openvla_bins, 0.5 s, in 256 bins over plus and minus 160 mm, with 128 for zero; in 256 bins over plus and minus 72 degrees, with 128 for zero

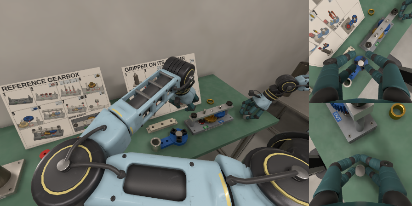R 484 56 763, -42 64 64, 14 -65 74, 0, tips 19 -5 128, 19 5 127, -19 17 131, -19 -18 130. L 120 2 572, 26 38 89, 86 32 -39, 20, tips 18 18 131, 19 -18 131, -19 -17 131, -19 18 131. Base. Camera 588, -3 -75 -66

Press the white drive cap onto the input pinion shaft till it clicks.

101 83 83 128 128 128 0 128 128 128 128 128 128 128 128 128 128 128 128 128 128 128 128 128 128 46 128 128 128 128 128 128 128 128 128 128 128 128 128 128 128
